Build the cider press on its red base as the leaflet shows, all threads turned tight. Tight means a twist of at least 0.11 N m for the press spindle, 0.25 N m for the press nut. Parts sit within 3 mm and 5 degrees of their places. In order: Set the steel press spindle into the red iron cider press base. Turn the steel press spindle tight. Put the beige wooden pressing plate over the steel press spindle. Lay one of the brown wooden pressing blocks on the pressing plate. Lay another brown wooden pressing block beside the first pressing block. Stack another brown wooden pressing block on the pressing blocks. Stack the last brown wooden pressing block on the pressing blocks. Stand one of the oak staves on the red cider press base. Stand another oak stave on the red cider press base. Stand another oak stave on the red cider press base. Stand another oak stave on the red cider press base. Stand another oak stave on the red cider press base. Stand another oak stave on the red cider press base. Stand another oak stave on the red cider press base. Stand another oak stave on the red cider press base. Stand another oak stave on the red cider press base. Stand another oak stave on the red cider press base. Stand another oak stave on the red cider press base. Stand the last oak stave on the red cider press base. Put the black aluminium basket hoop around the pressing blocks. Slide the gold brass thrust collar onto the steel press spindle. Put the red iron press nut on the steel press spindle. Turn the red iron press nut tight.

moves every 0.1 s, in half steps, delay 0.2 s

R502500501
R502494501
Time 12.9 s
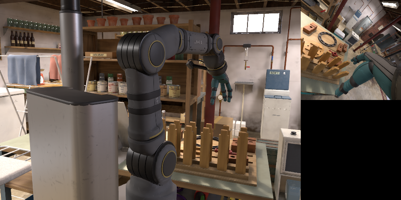C510 R562538474500600500570500571081t513490603i518589604m503590605e496499393

R502480501e500482500
R502462501e500464500
R502444501e500448500
R503436499e500442500
R503436499e500440500
R503446499e500440500
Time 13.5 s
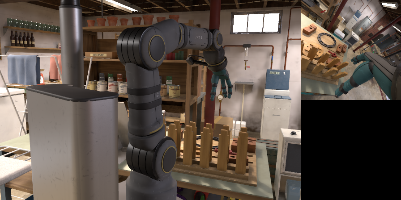C510 R562532474500600500570500571081t513490603i518589604m503590605e496493393

R502464501e500454500
R502482501
hold
hold
hold
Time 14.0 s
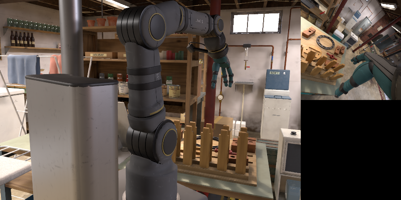C510 R562524474500600500570500571081t513490603i518589604m503590605e496485393

hold
hold
Ri501500500
Ri502500500m501500500
Rm502500500
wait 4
R491508518t500501500i500496501m500498500
R477518539t500507501i500490501m500493500
R458532570t500512501i500486501m500488500
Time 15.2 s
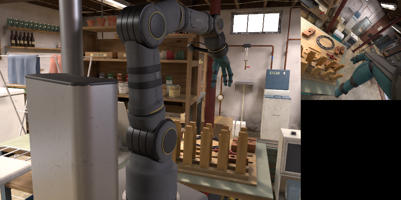C510 R562524474500600500570500571081t513490603i520588605m505589605e496485393

R442544596500498500500t500515501i500488500m500488500
R430552617t500513500i500489500m500488500
R421558629500496500500t500512500i500489500m500488500
R417560636t500513500i500489500m500488500
R414562637502496501500t500505500i500495500m500489500
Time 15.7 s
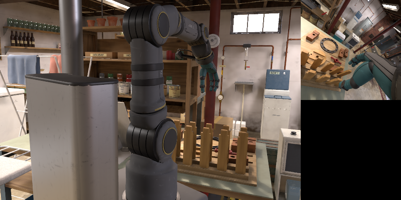C510 R551532492501600499570500572050t513508605i520569606m505572605e500484401

R414562637502496501500t500503500i500495500m500495500
R414562637502494501500t500503500m500496500
R414562637
R414562637502496501500i500498499
R420560628502496501500t501509498i500495499m500495499
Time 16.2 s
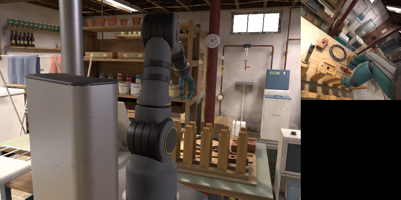C510 R535544518500600499568501574032t513516605i520560606m505561605e509487420

R425556618t500501500i500501500m501500500
R438548601m500501500
R448540583
R462528563
R474520544
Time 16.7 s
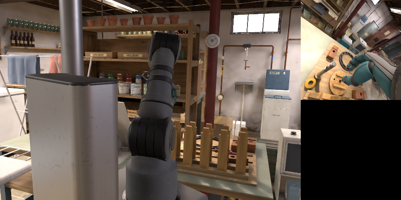C510 R521554540500600499566501575029t513519605i520560605m505560605e510497441

R484512526
hold
hold
hold
R503498499
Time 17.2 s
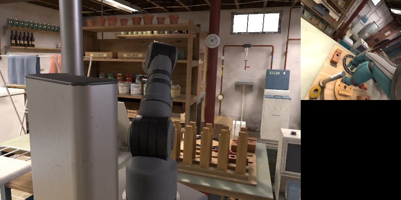C510 R517557546500600500566500575030t513518605i520561605m505561605e509502447

hold
hold
hold
hold
R505496498
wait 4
R503514499
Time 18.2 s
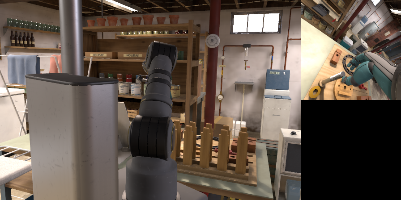C510 R517557546500600500566500575030t513518605i520561605m505561605e509502447

R503528497
R503542497500498500500
R503546497t500504500i500497500m500497500
R503542499t500506500i500495500m500495500
R501536498i500495500m500495500
R501524498t500505500i500495500m500495500
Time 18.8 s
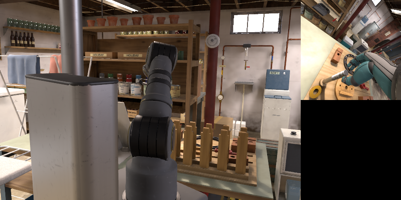C510 R517564546500600500566500575025t513521605i520558605m505558605e509502447

Rt500504500i500495500m500495500
R503504499t500505500i500495500m500495500
Rt500505500i500495500m500495500
Rt500500499i500498500m500495500
Rt500505498i500497499m500498499
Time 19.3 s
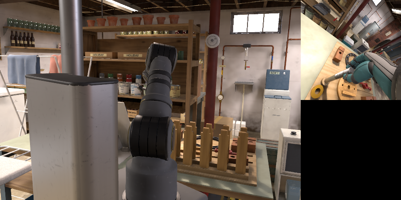C510 R517567546500600500566500575013t513526605i520552606m505552605e509503448

Rt501513496i499494498m500496498
Rt501517495i499493498m500495497
hold
Ri499492497m500494497
R503494499
R503476499
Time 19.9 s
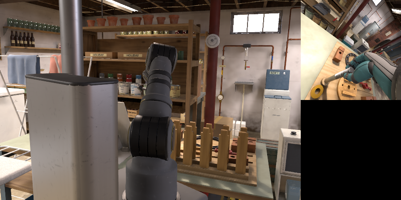C510 R517567546500600500566500575010t513528604i520551606m506550605e509503448

R503452497
R507422492t502516495m499493497
R511398481t502517494i498491497m499492496
R519374466502494501500t503519493m499491496
R526356452500488500500t503520492i497490496
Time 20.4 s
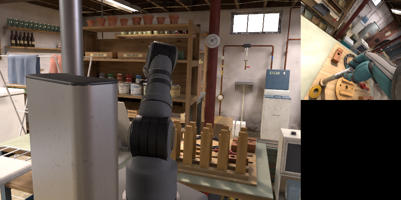C510 R518558545500600500566500575010t513528604i521551605m505550605e509501446

R533344438500478500500
R535340428500470500500i498489496
R534346412500460500500
R531358396500452500500
R529390374500446500500
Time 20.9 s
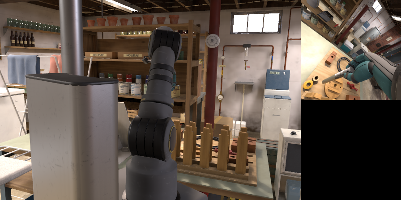C510 R524527532500600500552500585009t513529604i521551605m505550605e511492432

R530424353500440500500
R531462337500438500500
R534494329500438500500
R540520330500440500500
R545538334502440501500
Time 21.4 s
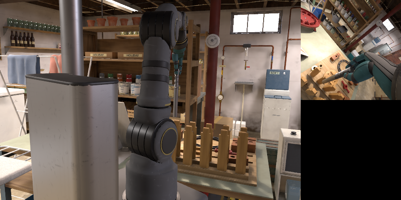C510 R530517503501600500515500599009t513529604i521551605m505550605e502484408

R550552337501444503500
R555562341501446503500
R558570345499450502500
R559574349499452502500
R556572357499460502500
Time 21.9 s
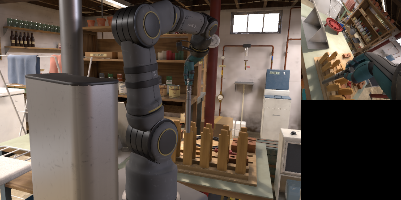C510 R540528473501600501479500598009t513529604i521551605m505550605e492485394

R552568368499468502500
R546560385499478502500
R539552404497486501500
R528540427
R522530446497496501500
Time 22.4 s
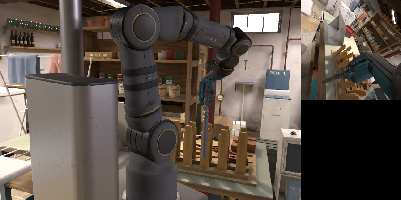C510 R548539451500600501462499593009t513529604i521551605m505550605e492486391

R513516469
hold
hold
hold
hold
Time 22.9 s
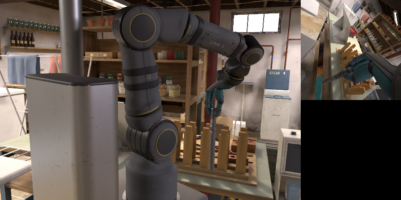C510 R551543444500600500461500592009t513529604i521551605m505550605e493486391

hold
hold
hold
R502500501t502518493i497488495m500490495
hold
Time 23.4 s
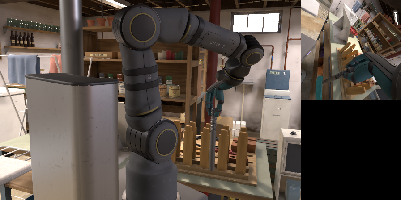C510 R551543444500600500461500592009t513529604i521551605m505550605e493486391

hold
hold
hold
B501498502
B503491507
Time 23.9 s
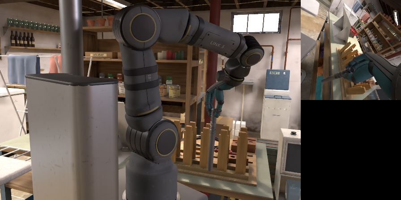C510 R551543444500600500461500592010t513528604i520551605m506550605e493486391

B506480514
B510469521
B514459528
B517451535
B520445540
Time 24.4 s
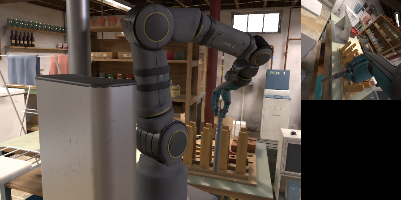C510 R559543442500600500455500590010t514528604i520551605m506550605e505486386

B522440543
B523436545
B523434547
B523435547
B523438545
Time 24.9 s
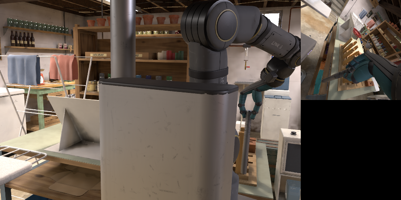C510 R581543439500600500442500581010t514528604i520551605m506550605e536486375

B521442542
B519447538
B516454533
B513463526
B509473519
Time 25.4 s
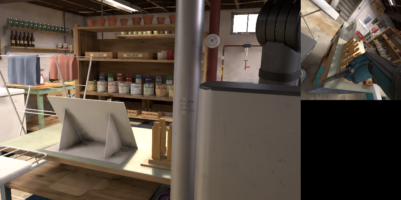C510 R602543440500600500431500572010t514528604i520551605m506550605e567486370

B505483512
B502493506
B500497505
B500495510
B500490518
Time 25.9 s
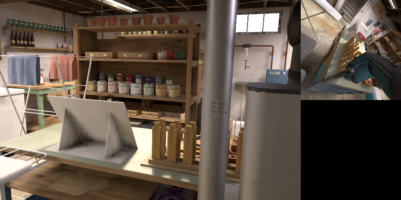C510 R607543440500600500428500569010t514528604i520551605m506550605e575486369

B500485525
B500481532
B501478539
B502474545
B502470551
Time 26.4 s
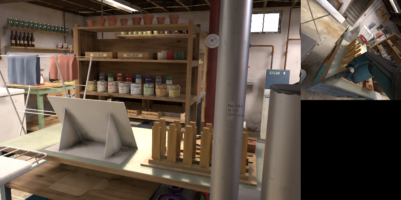C510 R607543441500600500421500562010t514528604i520551605m506550605e583486366

B501467557
B502464563
B502461567
B503458572
B503456576
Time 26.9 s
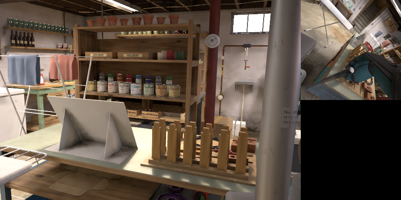C510 R609543442500600500409500541010t514528604i520551605m506550605e600486364

B503454579
B503453582
B504451585
B504450587
B504449588
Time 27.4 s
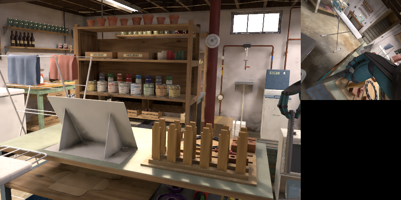C510 R610543443500600500401500513010t514528604i520551605m506550605e624486366

B504449588
B504449588
B504449587
B504450586
B504451585
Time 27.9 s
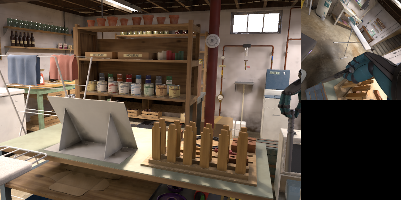C510 R611543445500600500402500481010t514528604i520551605m506550605e648486376

B504453583
B503454580
B503456576
B503458572
B503461567
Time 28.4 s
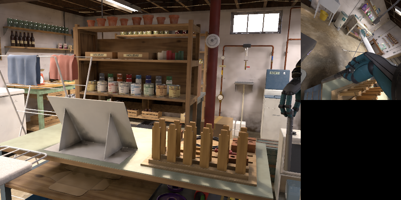C510 R611543447500600500412500453010t514528604i520551605m506550605e667486392

B502464562
B502467557
Ri498489496 B501470552
B501474546
B501478539
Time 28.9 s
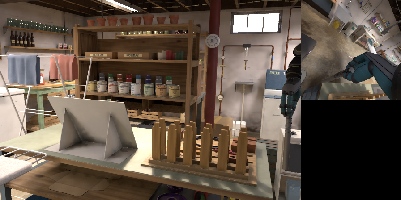C510 R611543449500600500422500437010t514528604i520551605m506550605e677486408

B501481532
B500485526
B500489519
B500494511
B500497504
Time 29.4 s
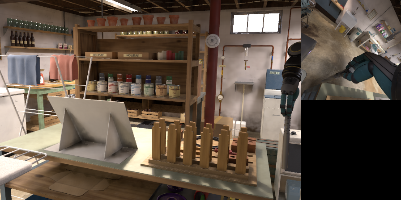C510 R610543449500600500430500429010t514528604i520551605m506550605e681486416

B500495501
B500489500
B500481500
B500474500
B500466500
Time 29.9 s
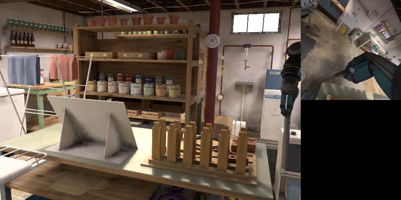C510 R612543454500600500430500428010t514528604i520551605m506550605e683486420

B500459500
B500453500
B500447500
B500442500
B500437500
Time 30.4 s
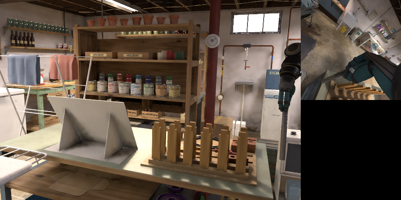C510 R620543473500600500430500428010t514528604i520551605m506550605e691486441

B500433500
B500430500
B500427500
B500426500
B500425500
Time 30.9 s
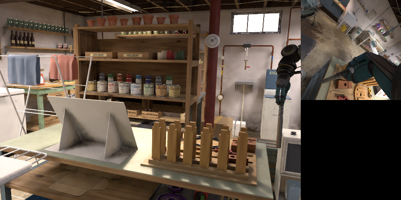C510 R633543506500600500430500428010t514528604i520551605m506550605e704486474

B500425500
B500426500
B500428501
B500430501
B500433500
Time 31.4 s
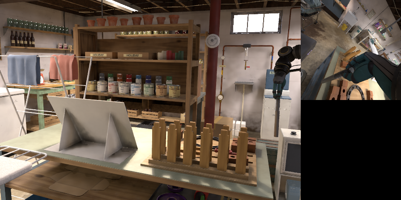C510 R647543542500600500430500428010t514528604i520551605m506550605e719486510

B500437500
B500442500
B500447500
B500453500
B500460500
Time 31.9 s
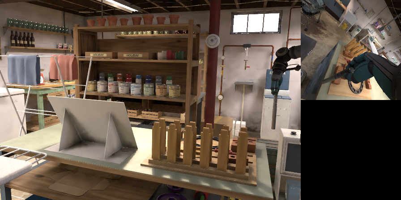C510 R659543572500600500430500428010t514528604i520551605m506550605e730486539

B500467500
B500474500
B500482500
B500490500
B500496501
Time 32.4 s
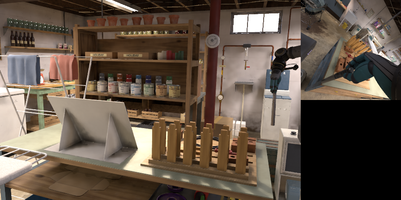C510 R665543587500600500430500428010t514528604i520551605m506550605e736486554

B500496505
B500493511
B500489519
B500485526
B501481532
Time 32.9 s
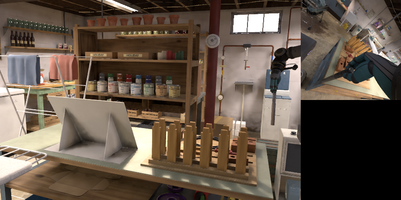C510 R665543588500600500433500426010t514528604i520551605m506550605e738486558

B501477539
B501474546
B501470552
B502467557
B502463562
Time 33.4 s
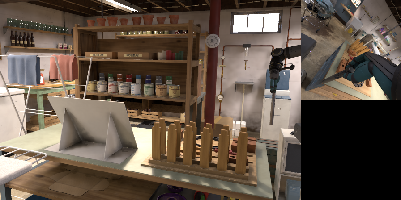C510 R665543589500600500444500417010t514528604i520551605m506550605e741486570

B502460567
B503458572
B503456576
B503454579
Rt500518493m499489494 B504452582
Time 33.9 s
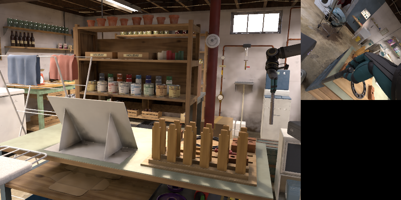C510 R664543590500600500467500406010t514528604i520551605m506550605e742486590

B504450584
B504449586
B504449587
B504449588
B504449588
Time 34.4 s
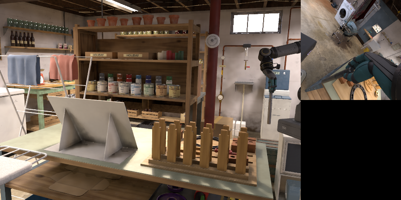C510 R662543592500600500497500400010t513528604i520551605m506550605e737486616

B504449588
B504449587
B504450585
B504451582
B504453580
